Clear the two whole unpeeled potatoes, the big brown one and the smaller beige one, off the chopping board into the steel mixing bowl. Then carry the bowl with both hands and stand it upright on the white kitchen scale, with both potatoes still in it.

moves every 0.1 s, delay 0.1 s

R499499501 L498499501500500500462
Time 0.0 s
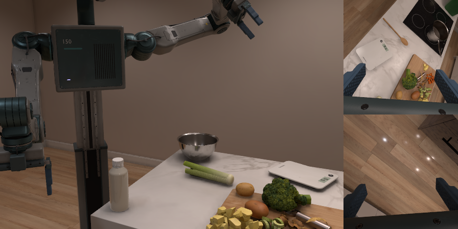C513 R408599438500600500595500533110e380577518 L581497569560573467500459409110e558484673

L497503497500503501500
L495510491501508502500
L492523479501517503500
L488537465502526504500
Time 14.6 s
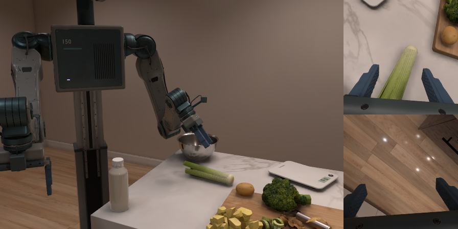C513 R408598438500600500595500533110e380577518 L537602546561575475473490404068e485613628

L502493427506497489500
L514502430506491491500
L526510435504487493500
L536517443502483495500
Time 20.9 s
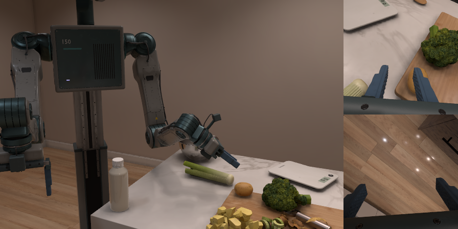C513 R408599438500600500595500533110e380577518 L555607522581558492500487401029e484611609

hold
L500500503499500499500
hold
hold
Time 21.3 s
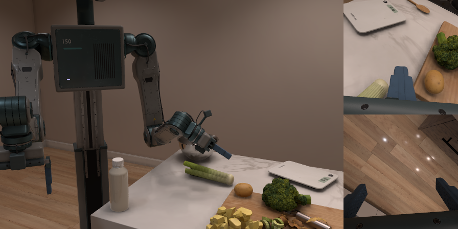C513 R408599438500600500595500533110e380577518 L554607529583554489499482402000e483612615

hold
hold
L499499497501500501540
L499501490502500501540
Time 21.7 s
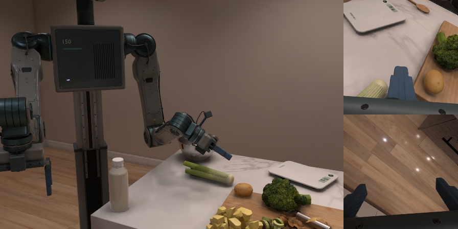C513 R408598438500600500595500533110e380577518 L554607529583554489499482402000e483612615

L499503479504500503540
L499505470506500504540
L499506463507500505540
L499507460508500506530
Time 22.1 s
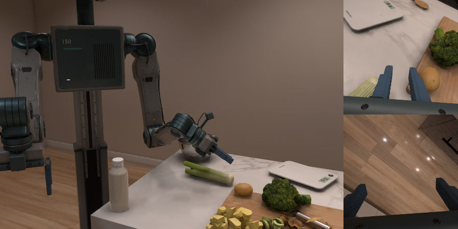C513 R408599438500600500595500533110e380577518 L554609521581558492499488401047e482610603

L499506461508500506500
L499505463507501506500
L499504472506501505500
L499502481
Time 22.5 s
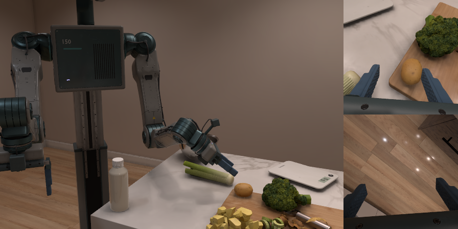C513 R408599438500600500595500533110e380577518 L554612507577564498500498400066e484604589

L499500490
hold
L499499500500500500500
hold
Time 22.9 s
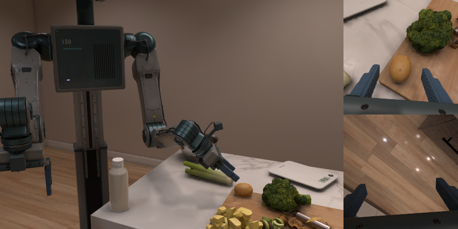C513 R408599438500600500595500533110e380577518 L554612503576565500500500400066e484603586

hold
L502502501500501500500
L505507501
L509515501500503501500
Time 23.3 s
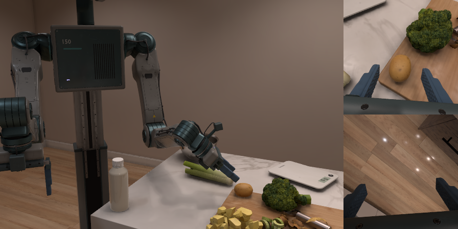C513 R408599438500600500595500533110e380577518 L554613503576565499499500400066e484603586

L513521501500504501500
L516525501500504500500
L518525501500504500500
L516523500
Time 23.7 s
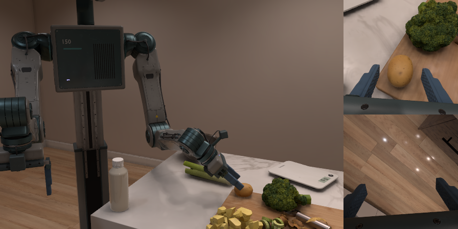C513 R408598438500600500595500533110e380577518 L559622503575566496494500400066e488603589

L514518500
L510512500
L506507500
L503503501
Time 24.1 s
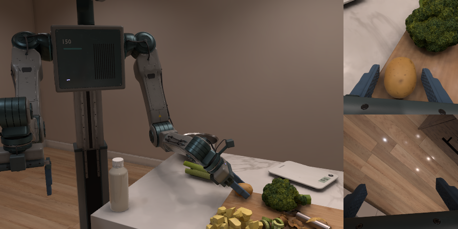C513 R408599438500600500595500533110e380577518 L564628503575566495493501400066e491603590

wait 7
L499498501
hold
hold
hold
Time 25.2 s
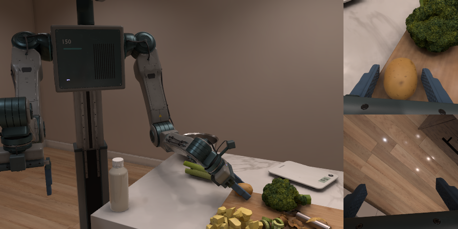C513 R408599438500600500595500533110e380577518 L564628503575566495493500400066e491603590

L500498501500500500460
L500498501500500500460
L500498501500500500460
hold
L499498501499500500460
L499498501499500500490
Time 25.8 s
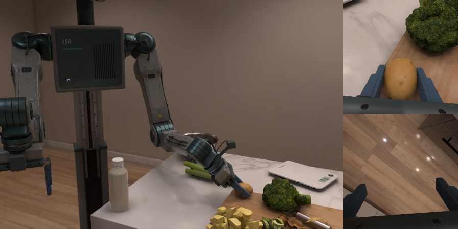C513 R408599438500600500595500533110e380577518 L564628503575566495493501400047e491603590

L499498501500500500490
L499499501500500500490
hold
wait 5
L499493501
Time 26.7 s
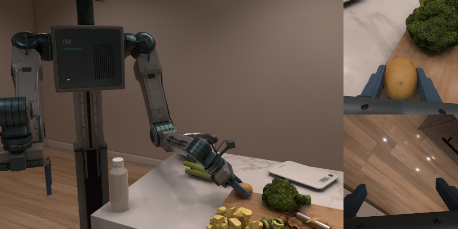C513 R408599438500600500595500533110e380577518 L564628503575566495493500400047e491603590

L498486501
L496473501
L493463504500500499500
L489456515499498496500
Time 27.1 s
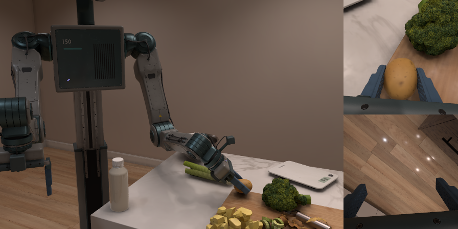C513 R408599438500600500595500533110e380577518 L563621503575566495493500400047e491603590

L486458531499496492500
L484471551497493487500
L482485566496491483500
L481496576496491480500
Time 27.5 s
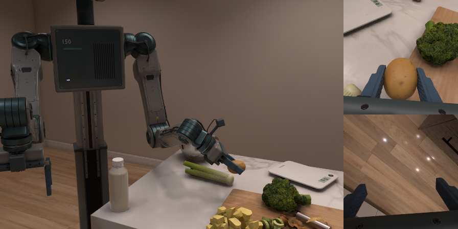C513 R408599438500600500595500533110e380577518 L558610518583556498499497400047e484609600

L482499580496491480500
L486499581497493483500
L491498581497494487500
L498496581499496492500
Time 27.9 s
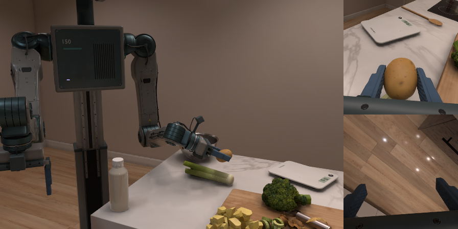C513 R408599438500600500595500533110e380577518 L553610545592538503507492401047e475615626

L505494581501498498500
L513492578503500504500
L518491573505502510500
L518491564506503514500
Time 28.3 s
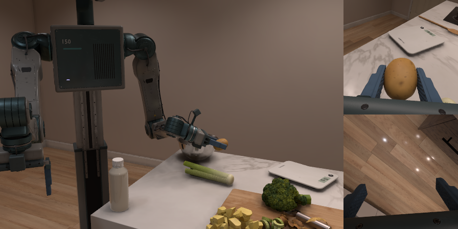C513 R408599438500600500595500533110e380577518 L555608569592538504508493401047e482613648

L515491556507504517500
L508492548509503518500
L501492543510503519500
L492493539512502521500
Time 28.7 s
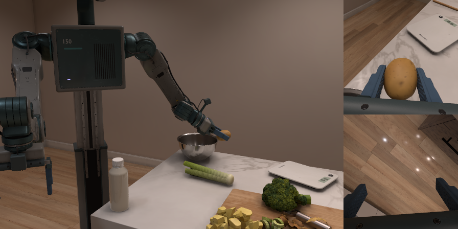C513 R408598438500600500595500533110e380577518 L560605590582557504502504400047e523586677

L485493536513502523500
L475495532515501526500
L467495530517500528500
L460496526519500530500
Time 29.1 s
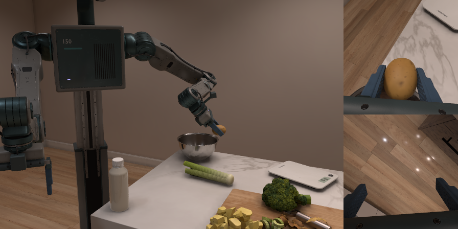C513 R408598438500600500595500533110e380577518 L553604601562577513496520402047e550553678

L457495522518500529500
L463496516515500524500
L472497512510500518500
L484498507506500510500
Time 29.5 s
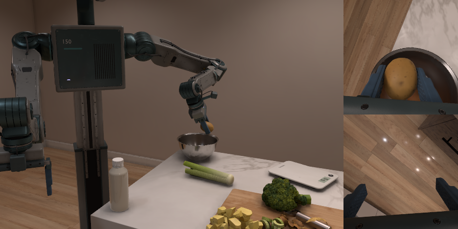C513 R408599438500600500595500533110e380577518 L540603607538588529487536408047e556543674

L493498504
hold
hold
hold
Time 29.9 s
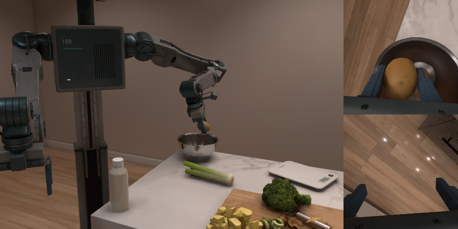C513 R408599438500600500595500533110e380577518 L539603608534589531485538409047e556545673

L499504502500499500500
L500511503499499501500
L501523504
L503532504498498501500
L503539505498498502500
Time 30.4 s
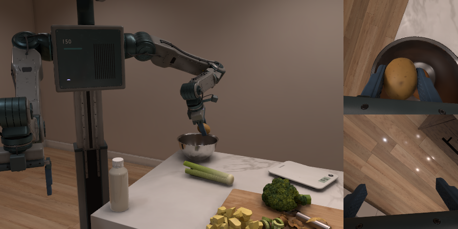C513 R408599438500600500595500533110e380577518 L539609609533589531486537408047e551552677

L503540505498498501500
L502535505498499501500
L501529503
L501519502
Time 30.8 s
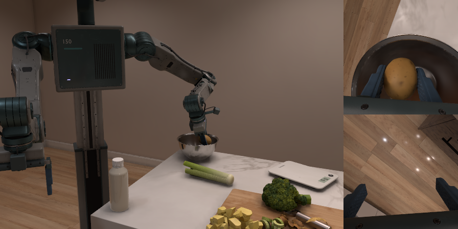C513 R408598438500600500595500533110e380577518 L541623610530591530487535407047e542563682

L500512502499500500500
L500505501
hold
hold
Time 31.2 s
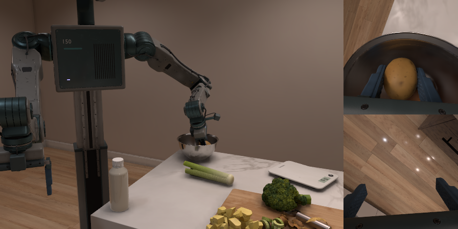C513 R408598438500600500595500533110e380577518 L542627610530591529487534407047e539565683

L498499501
hold
L498499501500500500517
hold
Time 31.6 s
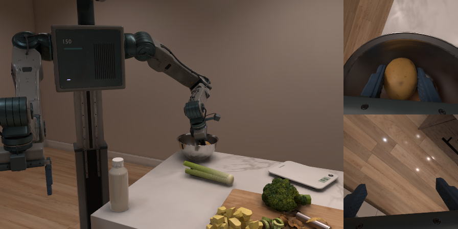C513 R408598438500600500595500533110e380577518 L541628610530591529487534407047e539566683

hold
hold
hold
hold
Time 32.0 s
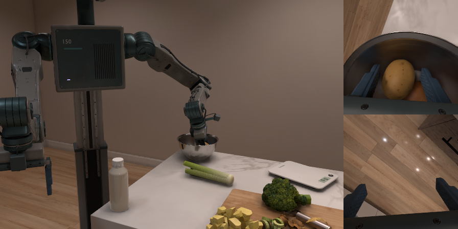C513 R408598438500600500595500533110e380577518 L541628610530591529487534407064e539566683

L499497501
L499493501
L498487500
L497478498
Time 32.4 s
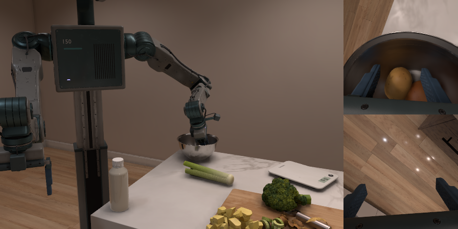C513 R408598438500600500595500533110e380577518 L541627610530591529487534407064e541564683

L495468496501500500500
L494459492500498502500
L493455486499494506500
L493461477497488513500
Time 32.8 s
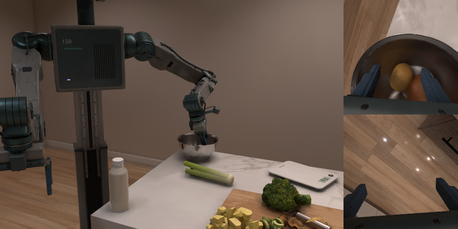C513 R408598438500600500595500533110e380577518 L540616608529591529488534407064e552551677

L492471469495483519500
L493483465494479524500
L494491466494478526500
L496498469494478527500
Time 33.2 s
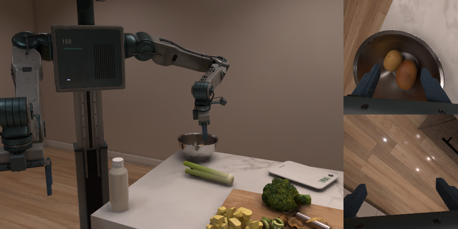C513 R408599438500600500595500533110e380577518 L538607598502596528500528404064e560538668

L497501472494479527500
L498504476494480528500
L500504480494481528500
L502504488494484528500
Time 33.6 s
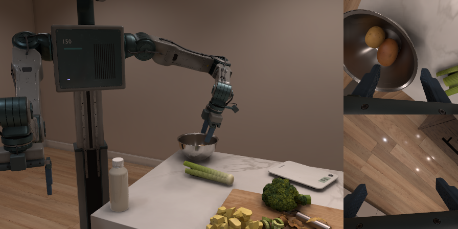C513 R408598438500600500595500533110e380577518 L537608588464591517516524404064e560540667

L503503494494487526500
L503501499495490521500
L502500501496493514500
L500499502498496508500
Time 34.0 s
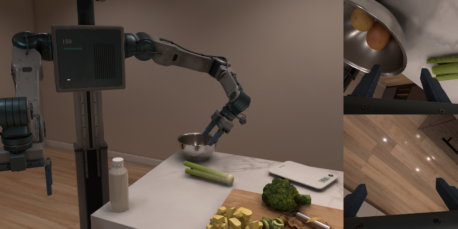C513 R408599438500600500595500533110e380577518 L538609585436577504523525406064e560539669

hold
hold
hold
hold
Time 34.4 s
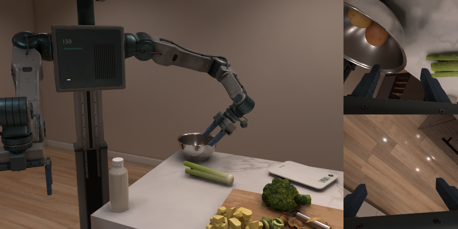C513 R408598438500600500595500533110e380577518 L538609585432574502524525406064e560540669

hold
L498498502
hold
L498498502
hold
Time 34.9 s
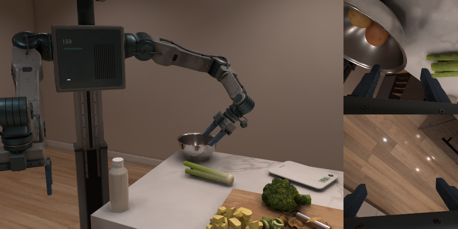C513 R408598438500600500595500533110e380577518 L538609585432574502524525406064e560539669

hold
L498498502499500499473
hold
hold
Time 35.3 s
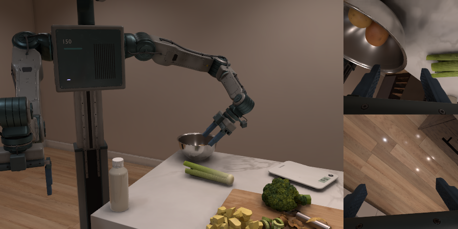C513 R408599438500600500595500533110e380577518 L538609586433574502524524406064e560537669

L499498501500500500500
hold
hold
L498500501
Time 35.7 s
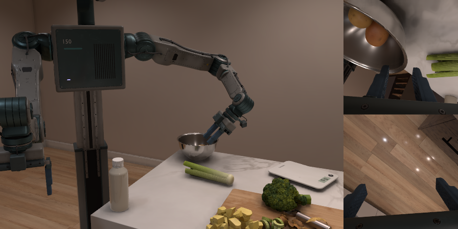C513 R408599438500600500595500533110e380577518 L538609585433574502524524406037e560538669

L497504501
L495510502
L493517502
L490522502
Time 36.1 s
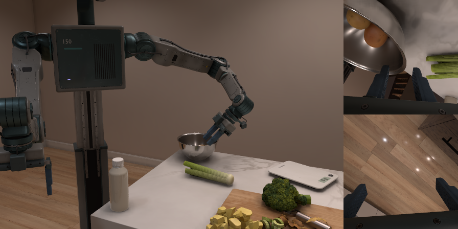C513 R408599438500600500595500533110e380577518 L538611585433574502524524406037e559541669

L487524501
L486523501
L486519501
L489514501
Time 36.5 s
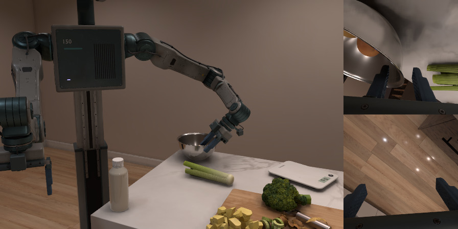C513 R408598438500600500595500533110e380577518 L534621586433574502524524406037e551557671

L491509501
L494505501
hold
L498500501
